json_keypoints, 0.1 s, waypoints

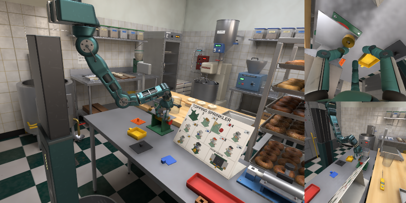R 540 -138 148, 0 21 -98, -100 -7 -1, 42, tips 0 -28 152, 26 15 152, -26 15 152. Base. Camera -288 -886 634, 65 69 -32, 74 -67 6
{"arm": {"points": [540.2, -162.6, 265.3, 570.7, -135.4, 148.3, 508.9, -140.0, 147.5], "thumb": [0.0, -27.8, 151.7], "index": [26.0, 15.0, 152.3], "middle": [-25.9, 15.0, 152.3]}, "base": [0.0, 0.0, 0.000]}

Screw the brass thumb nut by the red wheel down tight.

{"arm": {"points": [558.8, -172.3, 265.3, 590.4, -144.9, 148.2, 525.5, -150.1, 147.6], "thumb": [0.0, -32.8, 153.2], "index": [25.2, 14.7, 152.3], "middle": [-25.3, 14.9, 152.3]}, "base": [0.2, 0.0, 0.001]}
